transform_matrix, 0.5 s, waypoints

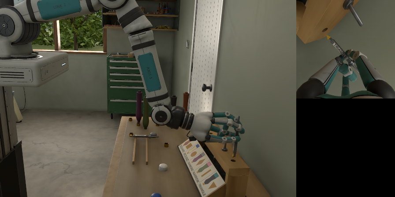R 796 -110 1076, 96 -15 -24, 24 -6 97, 54, tips 0 28 100, 11 -3 149, 23 31 146, -23 31 146, -10 -2 148. Base. Camera 494 -889 1418, 1 96 -27, 100 -1 3
matrix: 0.164 0.237 0.958 0.796 0.986 -0.058 -0.154 -0.110 0.019 0.970 -0.243 1.076; gripper: 0.054; thumb: 0.000 0.028 0.100; index: 0.011 -0.003 0.149; middle: 0.023 0.031 0.146; ring: -0.023 0.031 0.146; little: -0.010 -0.002 0.148
base: 0.000 0.000 0.000

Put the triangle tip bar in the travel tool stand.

matrix: 0.162 0.211 0.964 0.795 0.984 -0.112 -0.141 -0.112 0.078 0.971 -0.226 1.062; index: -0.001 -0.002 0.143; middle: 0.023 0.032 0.147; ring: -0.023 0.032 0.147; little: 0.002 0.000 0.142
